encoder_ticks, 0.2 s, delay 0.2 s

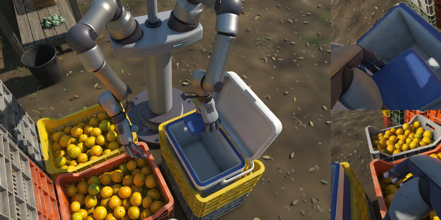R joints 14 63 115 -16 -40 34, 550 -212 619, 15 63 -76, 91 -39 -15, 106, tips 16 -12 136, 28 114 137, 6 116 138, -18 116 134. L joints -9 68 85 108 -31 -102, 525 81 621, -31 4 -95, -94 -16 30, 87, tips 17 1 137, 27 -102 139, 5 -103 138, -16 -103 134. Camera 1134 -257 1626, -58 15 -80, 29 96 -3
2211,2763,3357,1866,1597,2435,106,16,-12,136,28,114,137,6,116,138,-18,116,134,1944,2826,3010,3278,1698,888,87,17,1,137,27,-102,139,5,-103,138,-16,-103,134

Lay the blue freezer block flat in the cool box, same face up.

2272,2797,3254,2011,1621,2357,106,16,-12,136,28,114,138,5,117,138,-18,116,134,1944,2823,3012,3281,1697,885,72,17,-35,136,26,-85,140,5,-92,137,-16,-96,134
